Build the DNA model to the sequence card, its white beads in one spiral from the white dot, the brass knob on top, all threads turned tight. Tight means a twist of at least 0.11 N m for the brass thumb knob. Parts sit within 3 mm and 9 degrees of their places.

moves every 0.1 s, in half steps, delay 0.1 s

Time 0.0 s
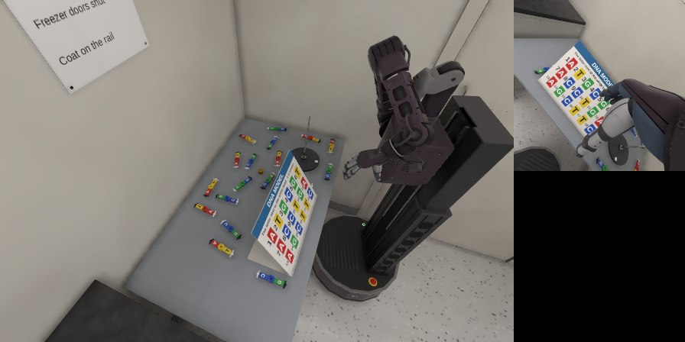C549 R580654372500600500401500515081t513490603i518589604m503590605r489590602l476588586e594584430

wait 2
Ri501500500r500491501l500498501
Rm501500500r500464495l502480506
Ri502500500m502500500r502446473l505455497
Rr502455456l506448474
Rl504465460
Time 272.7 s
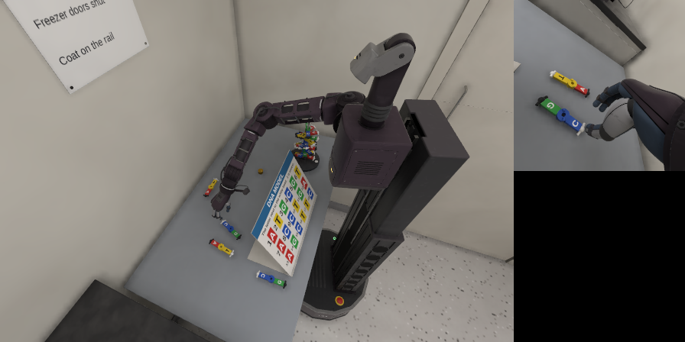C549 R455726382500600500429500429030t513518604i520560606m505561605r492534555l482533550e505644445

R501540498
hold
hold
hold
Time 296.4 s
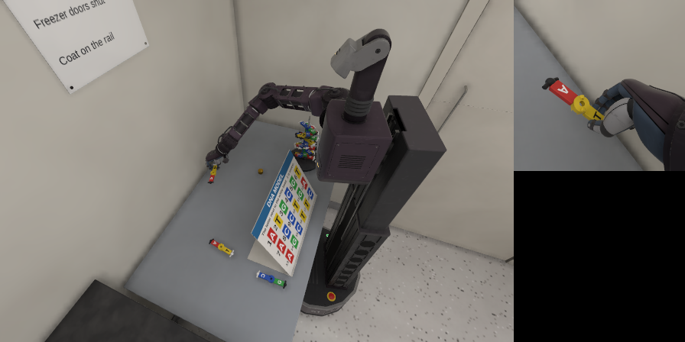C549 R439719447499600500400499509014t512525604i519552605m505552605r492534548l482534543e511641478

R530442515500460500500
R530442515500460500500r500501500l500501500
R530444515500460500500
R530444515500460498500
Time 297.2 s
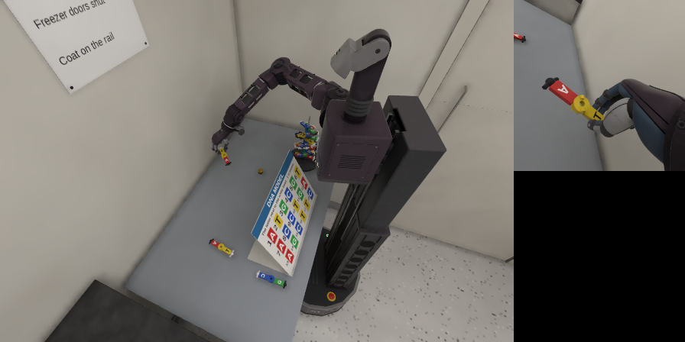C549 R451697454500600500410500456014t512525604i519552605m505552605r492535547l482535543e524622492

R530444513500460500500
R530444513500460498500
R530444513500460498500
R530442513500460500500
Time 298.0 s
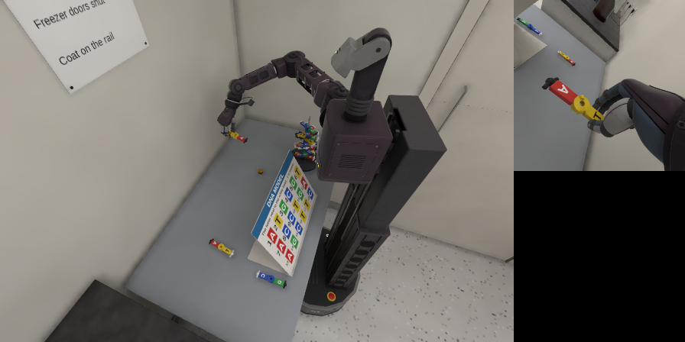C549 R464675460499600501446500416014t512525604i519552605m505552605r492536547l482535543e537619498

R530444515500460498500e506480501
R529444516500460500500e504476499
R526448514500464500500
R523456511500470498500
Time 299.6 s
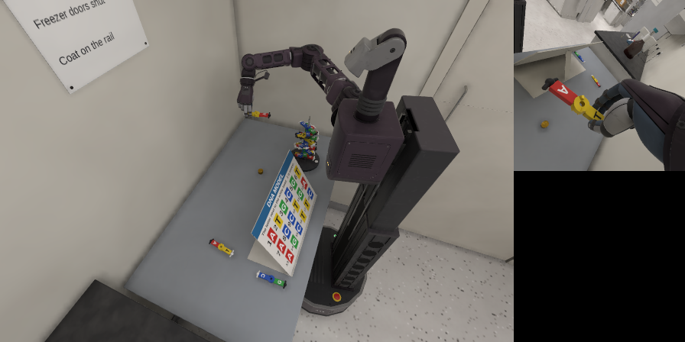C549 R491658472500600500479501402014t512526604i519552605m505552605r492536547l482535543e559614501

B439493457
B443493459
R496500495500500500500 B449494464
B458494471
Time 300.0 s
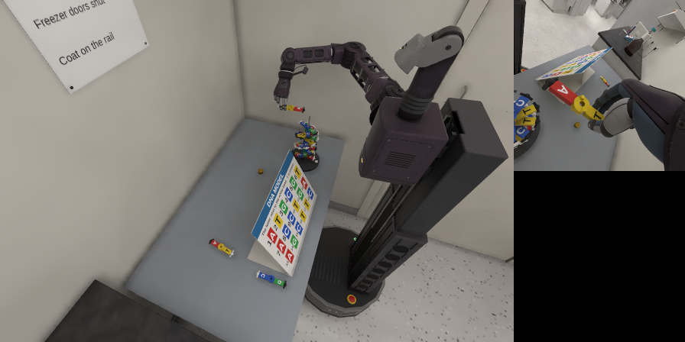C549 R530658481500600500467500406014t512526604i519552605m505552605r492536547l482535543e599614501

B470496479
B484498488
hold
hold
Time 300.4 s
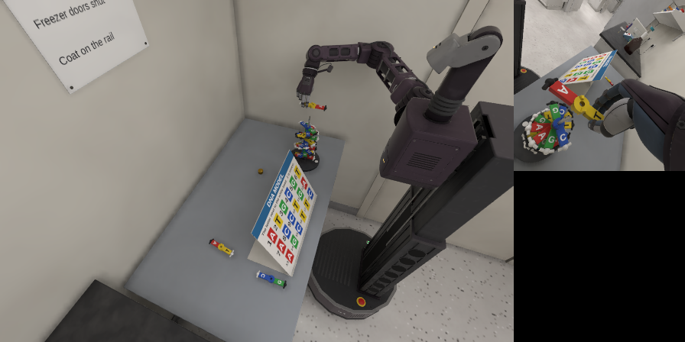C549 R551658483499600500460500408014t512526604i519552605m505552605r492536547l482535543e621614499

hold
hold
hold
hold
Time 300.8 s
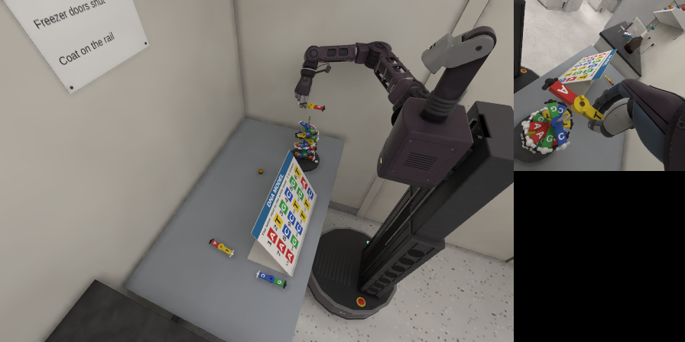C549 R549658483500600500461500408014t512526604i519552605m505552605r492536547l482535543e621614499

hold
hold
hold
hold
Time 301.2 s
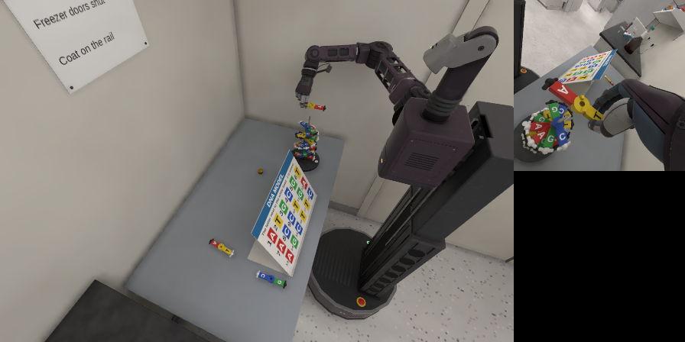C549 R549658483500600500461500408014t512526604i519552605m505552605r492536547l482535543e621614499

R501502497
R501516497
R499534498
R499544498
R499542498
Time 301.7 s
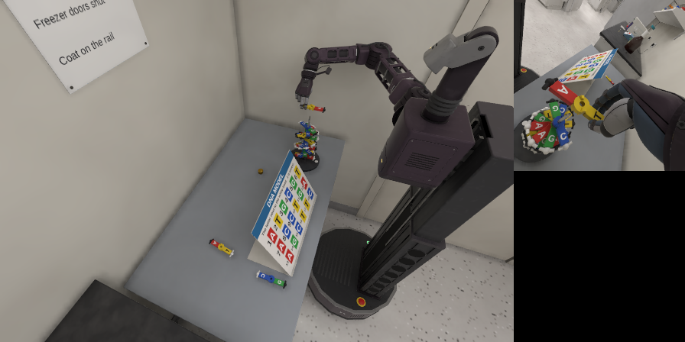C549 R549661483500600500461500408014t512526604i519552605m505552605r492536547l482535543e621615499

R499526498
hold
hold
hold
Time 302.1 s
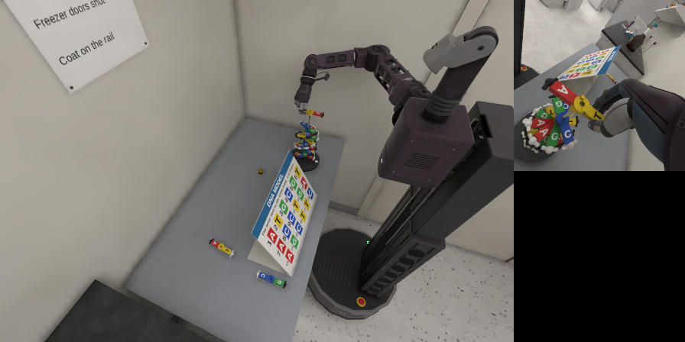C549 R549667484500600500461500408014t512526604i519552605m505552605r492536547l482535543e620617499

R498504496500504500500
R496508497500506500500
R499510498
R501510497
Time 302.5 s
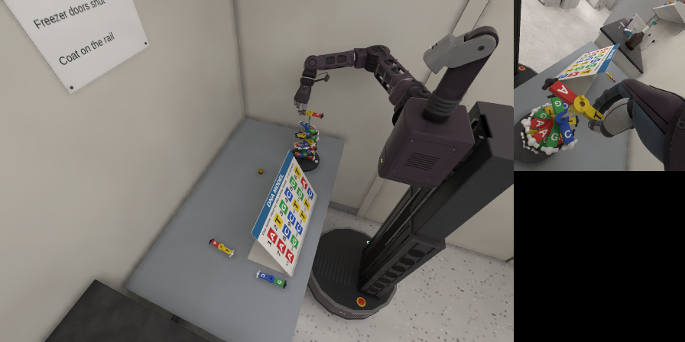C549 R548669484500600500458500409014t512526604i519552605m505552605r492536547l482535543e620618499

R501514497
R501516497
R501518497
R501518497
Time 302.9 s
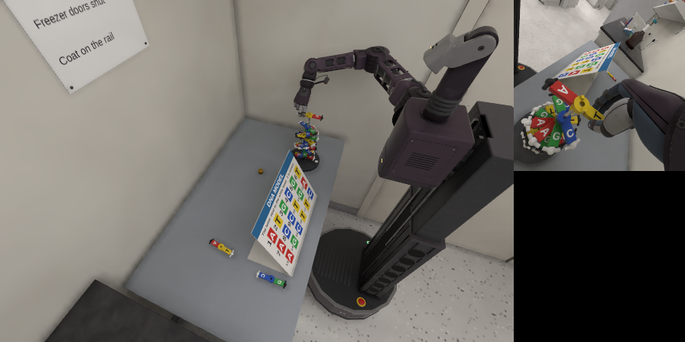C549 R548671484500600500458500409014t512526604i519552605m505552605r492536547l482535543e620619499

R499518498
R499518498
R501512497
R501504497
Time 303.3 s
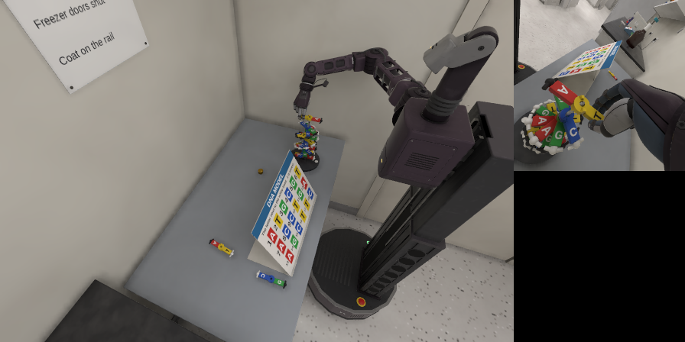C549 R548675484500600500458500409014t512526604i519552605m505552605r492536547l482535543e620620499

hold
hold
R501514497
R502532499
R502542499e494510501
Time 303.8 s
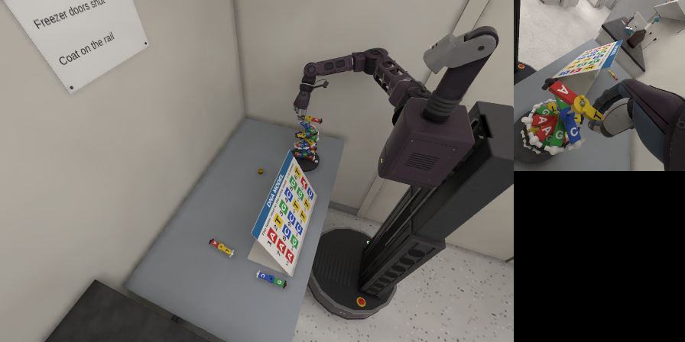C549 R548676484500600500458500409014t512526604i519552605m505552605r492536547l482535543e620621499

R501538497e494508501
R501530497e496506500
R501520497
hold
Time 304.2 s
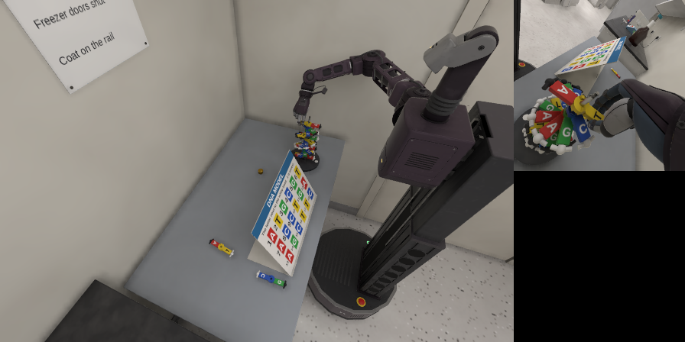C549 R548684484500600500458500409014t512526604i519552605m505552605r492536547l482535543e618623499

R501502497
hold
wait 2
Rt501510497i500495499m500495498
Rt500501500i500499500m500499500
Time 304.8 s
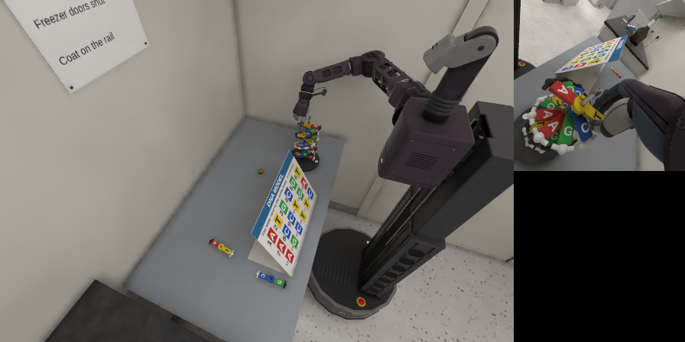C549 R548685484500600500458500409014t512526604i519552605m505552605r492536547l482535543e618623499

Rt500498500i500502500m500502500
Rt500496500i499504500m500504500
Rt500493500i500509500m500508500r500500501l500500501
Rt500493500i500508500m500507500r500497503l500500503
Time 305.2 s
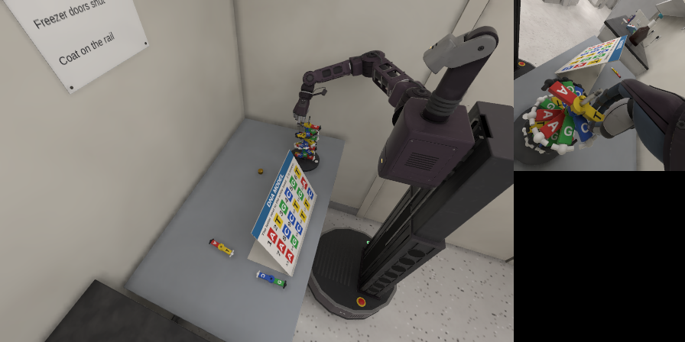C549 R548685484500600500458500409023t512521604i519556606m505556605r492536547l482535543e618623499

Rt501496500i500505500r500498505l500499503
Rt501499500r500499503l501498505
Rr500500502l501498503
Rt500501500i501499500r500501503
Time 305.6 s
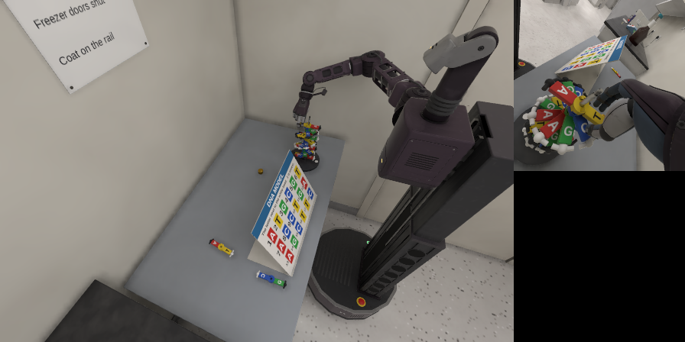C549 R548685484500600500458500409031t513517604i519561606m505561606r492534551l482534547e618623499

R499486498l500500501
R499462498r499501503l500500502
R484440504r500500502
R457426517
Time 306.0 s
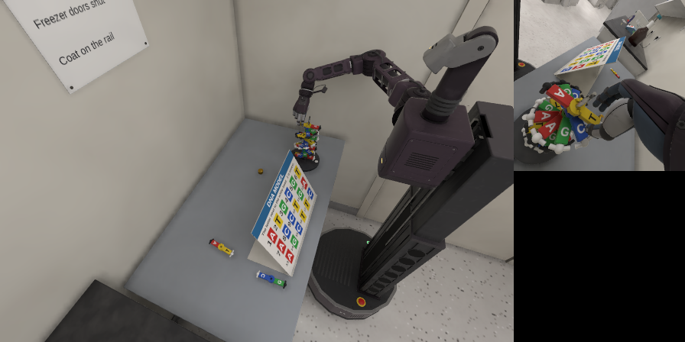C549 R547679484500600500458500409030t513518604i520560606m505561606r492534555l482533550e618621499

R438430524
R440448523
R458468516
R481484506
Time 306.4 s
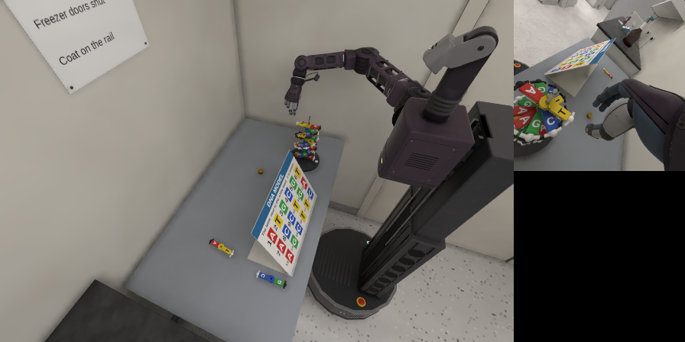C549 R537669489500600500458500409030t513518604i520560606m505561606r492534555l482533550e609619497

hold
hold
hold
hold
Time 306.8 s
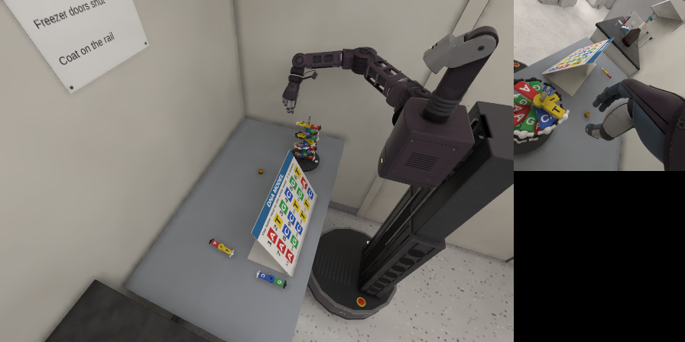C549 R536668489500600500458500409030t513518604i520560606m505561606r492534555l482533550e606618497

hold
B502502503
B507507513
B514514528
B521522542
